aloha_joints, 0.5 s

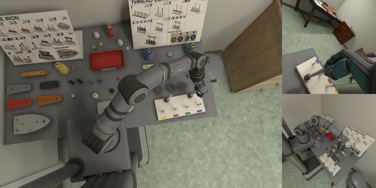R joints 45 51 -25 67 -18 72 106, 220 -491 172, 0 -1 -100, -95 -31 0, 3, tips 7 32 103, 19 45 104, 3 49 104. Torso joints 596. Base. Camera 60 -174 1095, 19 -3 -98, -15 -99 0
[0.791, 0.893, -0.440, 1.169, -0.316, 1.250, 1.851, 0.04, 0.007, 0.032, 0.103, 0.019, 0.045, 0.104, 0.003, 0.049, 0.104, 0.596, 0.000, 0.000, 0.000]

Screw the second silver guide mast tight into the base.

[0.920, 1.161, -0.455, 0.673, -0.126, 1.709, 2.120, 0.00, 0.019, 0.048, 0.097, 0.017, 0.040, 0.102, 0.004, 0.043, 0.102, 0.596, 0.000, 0.000, 0.000]
